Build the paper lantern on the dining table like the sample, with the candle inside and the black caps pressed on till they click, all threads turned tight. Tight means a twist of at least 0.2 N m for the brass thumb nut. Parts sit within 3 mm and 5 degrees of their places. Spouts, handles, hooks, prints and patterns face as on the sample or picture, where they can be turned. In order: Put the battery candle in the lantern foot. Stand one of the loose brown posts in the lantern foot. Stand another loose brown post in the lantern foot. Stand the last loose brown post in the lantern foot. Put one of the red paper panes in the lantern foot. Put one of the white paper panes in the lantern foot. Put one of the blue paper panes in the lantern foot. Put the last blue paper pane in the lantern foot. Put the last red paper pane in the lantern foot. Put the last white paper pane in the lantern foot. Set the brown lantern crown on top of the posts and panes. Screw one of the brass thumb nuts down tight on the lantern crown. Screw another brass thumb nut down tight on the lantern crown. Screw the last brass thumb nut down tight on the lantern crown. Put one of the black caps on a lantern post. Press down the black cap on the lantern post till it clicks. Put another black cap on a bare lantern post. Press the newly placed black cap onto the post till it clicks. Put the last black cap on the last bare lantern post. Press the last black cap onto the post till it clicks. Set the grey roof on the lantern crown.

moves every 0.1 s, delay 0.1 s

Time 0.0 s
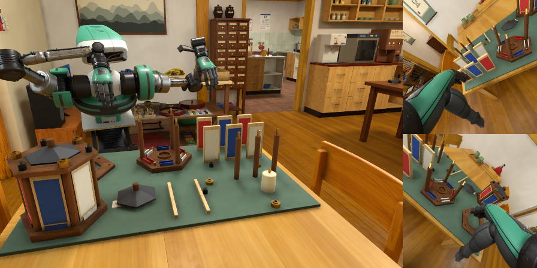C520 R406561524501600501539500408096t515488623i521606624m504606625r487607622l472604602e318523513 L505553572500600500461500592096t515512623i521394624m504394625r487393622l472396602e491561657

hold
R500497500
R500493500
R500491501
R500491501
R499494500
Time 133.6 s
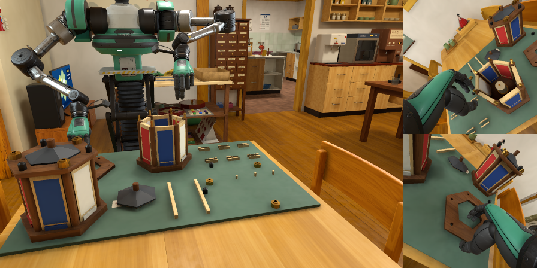C520 R388605491499600500527501404060t515510624i524585625m506585625r490541566l478539560e313524551 L480551508499600499491501600026t515474624i524433625m506432625r490460566l479461560e531479596

L515496504501511500500
R500500499 L513496503501509500500
L512497503500508499500
L509497503500506499500
L506497502500504500500
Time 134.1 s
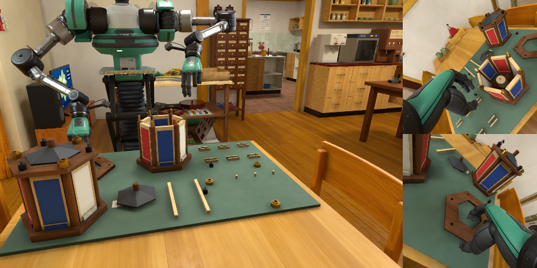C520 R388605490499600500527500404060t515510624i524585625m506585625r490541566l478539560e313524551 L488549510500600500510500599026t515474624i524433625m506432625r490460566l479461560e533479605

L503498501
hold
hold
hold
R499502501
R499504501
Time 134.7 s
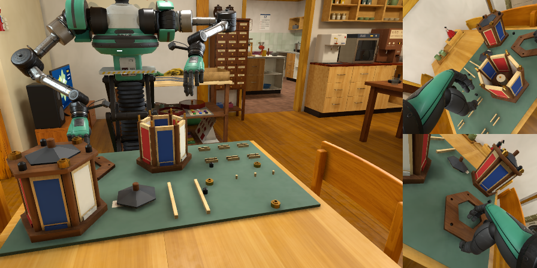C520 R388605490499600500527500404060t515510624i524585625m506585625r490541566l478539560e313524551 L489548510499600500514500599026t515474624i524433625m506432625r490460566l479461560e534478606

R499505500
R499505500
R499505501
R500505501
R500506501
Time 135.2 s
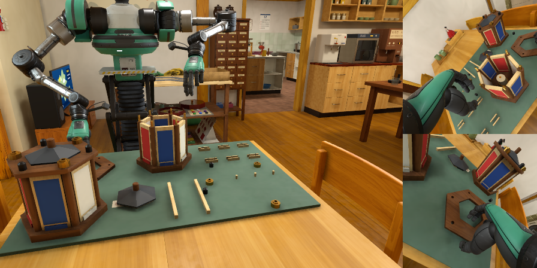C520 R388607491499600500527500404060t515510624i524585625m506585625r490541566l478539560e313524551 L489548510499600500514500599026t515474624i524433625m506432625r490460566l479461560e534478606

R500506500
R500505500
R500504500
R500505500
R500505500
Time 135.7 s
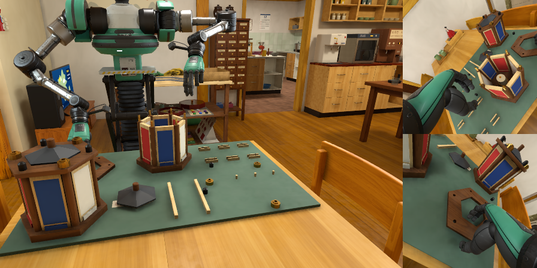C520 R388610491499600500527500404060t515510624i524585625m506585625r490541566l478539560e314526552 L489548510499600500514500599026t515474624i524433625m506432625r490460566l479461560e534478606

R500505500
R500505500
R500505500
R499499501
R499499501
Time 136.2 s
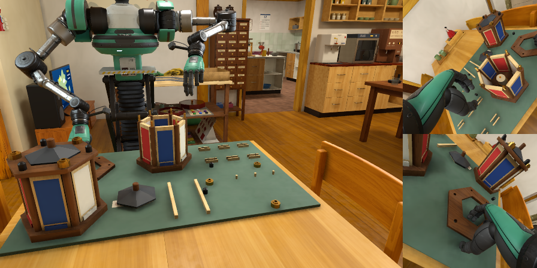C520 R388612491499600500527500404060t515509624i523584625m506584625r490541566l478539560e315527552 L489548510499600500514500599026t515474624i524433625m506432625r490460566l479461560e534478606

hold
hold
hold
hold
R500500500t502514500i498487500m498488500
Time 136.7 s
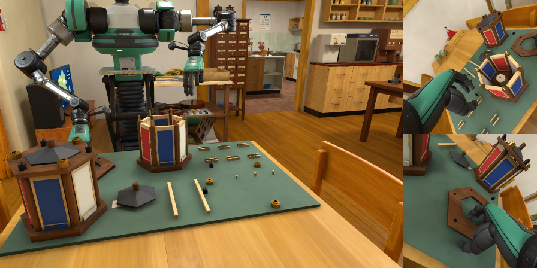C520 R388612491499600500527500404060t515509624i523585625m506585625r490541566l478539560e315526552 L489548510499600500514500599026t515474624i524433625m506432625r490460566l479461560e534478606

Rt502521502i499492502m497492503
Rt503525499i499485499m497485497
Rt503526497i500483497m497484495
Rt503533492m498483495
Ri501483496m500484494
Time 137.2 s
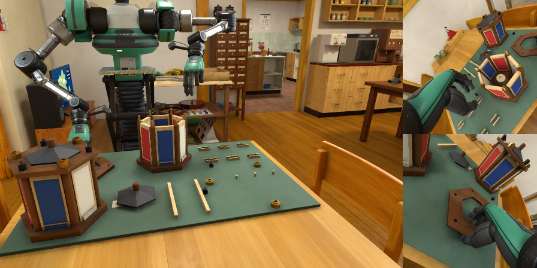C520 R388611491499600500527500404036t517523626i523575626m501574625r490541566l478539560e315526552 L489548510499600500514500599026t515474624i524433625m506432625r490460566l479461560e534478606

Rt502533491
Rm502484494
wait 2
R500495501 L508500500
R500488501 L518499499
R500477500499498499500 L533499498
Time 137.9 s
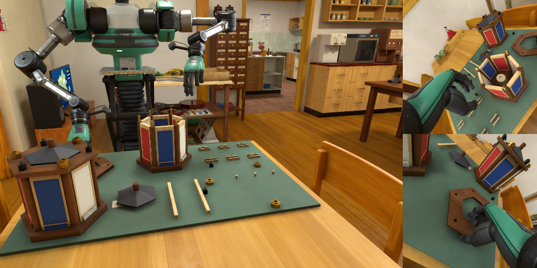C520 R388611491499600501527501404036t518523627i525575626m501574625r490541566l478539560e314526552 L490549510500600500514500599026t515474624i524433625m506432625r490460566l479461560e534479607

R501467500500494499500 L544499498
R502458500500490500500 L551500498
R503451500500487501500 L551499498
R505448500500486500500 L545499498
R508448500500485500500e488473491 L536499498
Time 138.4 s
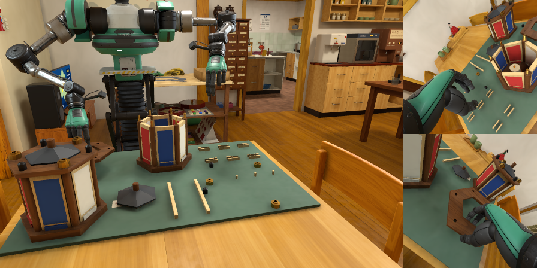C520 R389593491499600501539501408036t518523627i525575626m501573625r490541566l478539560e308518550 L513548509499600500514500599026t515474624i524433625m506432625r490460566l479461560e534479613

R512449501500483500500e492475489 L526500499
R516450502500482500500e497479489 L518499499
R522453504500482500500e503485487 L509500500
R529457504500482500500
R538467505501482500500
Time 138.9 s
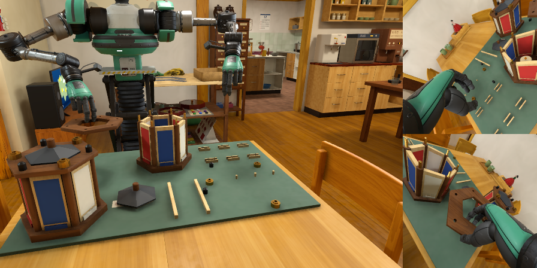C520 R396567491499600500565501424036t518523627i525575626m501573625r490541566l478539560e304506544 L526548508500600500514501599026t515474624i524433625m506432625r490460566l479461560e534479613

R544475505501482499500 L500499500
R549484506500483499500
R550490506500483500500
R551492507500484500500
R551492507500485499500e542500481
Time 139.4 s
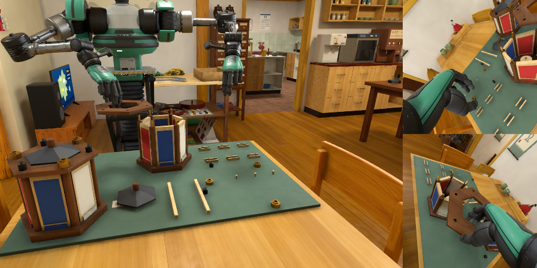C520 R419555494498600501586502449036t518523627i525574626m501573625r490541566l478539560e320507533 L526548508500600500513500599026t515474624i524433625m506432625r490460566l479461560e534480613

R549494507500486499500
R545498506499487499500
R536506505499490499500
R526511503500493499500
R513513501500496499500
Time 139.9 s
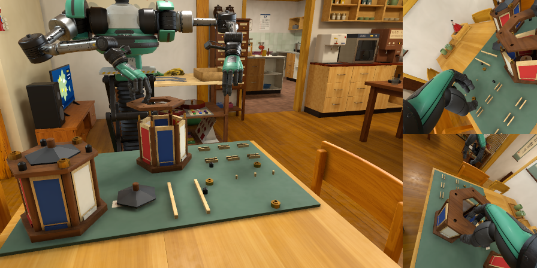C520 R444554497498600501596502471036t518523627i525574626m501573625r490541566l478539560e341508526 L526548508500600500513501599026t515474624i524433625m506432625r490460566l479461560e534479613

R503511501
R499506500
R499502500
hold
hold
